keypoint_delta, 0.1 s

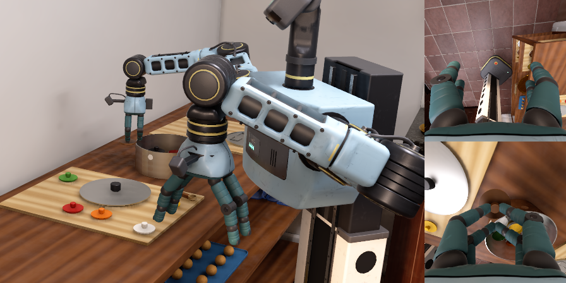R -203 629 1963, -1 100 -1, -9 1 100, 9, tips 18 -13 129, 19 13 130, -19 5 127, -19 -5 127. L 11 428 936, 1 100 0, -87 0 49, 112, tips 19 66 131, 19 -66 131, -19 -66 131, -19 66 131. Base. Camera 1536, 2 30 95, 100 -6 0

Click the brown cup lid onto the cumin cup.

R539503556500500511502499493t500516493i500473485m500481489r500519489 L500500500500501500500501500 B500500500
